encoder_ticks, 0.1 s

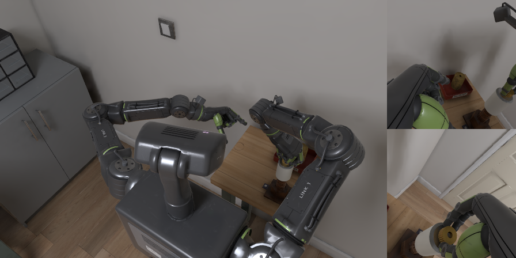R joints 120 10 -121 92 106 -101 156, 462 -110 229, 0 0 -100, 5 -100 0, 24, tips 15 26 124, 24 64 125, 6 65 125, -10 43 56, -22 42 51. L joints 75 65 -74 122 81 -34 70, 453 92 262, -10 -78 -61, -99 13 0, 70, tips 15 12 123, 15 -102 125, 6 -44 74, -10 -40 66, -22 -39 60. Torso joints 442. Base. Camera -241 -273 1146, 52 42 -74, 57 -82 -7
3414,2156,674,3097,3256,900,3829,24,15,26,124,24,64,125,6,65,125,-10,43,56,-22,42,51,2903,2785,1201,3440,2974,1657,2841,70,15,12,123,15,-102,125,6,-44,74,-10,-40,66,-22,-39,60,442,0,0,2048

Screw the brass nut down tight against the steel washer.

3415,2157,674,3099,3254,902,3827,31,15,21,124,23,69,125,6,70,125,-10,43,55,-21,42,51,2903,2786,1201,3440,2975,1658,2840,71,16,12,123,15,-105,124,6,-44,74,-10,-40,66,-22,-39,60,442,0,0,2048
